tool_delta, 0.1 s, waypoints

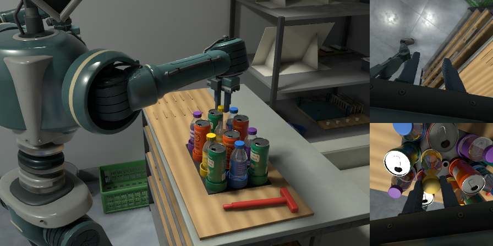R 122 547 1164, 0 100 0, 68 0 -73, 30. L -459 428 1370, 0 100 0, 81 0 58, 41. Base. Camera 763, -1 46 89, 100 2 0

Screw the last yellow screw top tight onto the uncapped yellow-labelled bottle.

R500500515500500502495 L499501501500500501499 B500500500
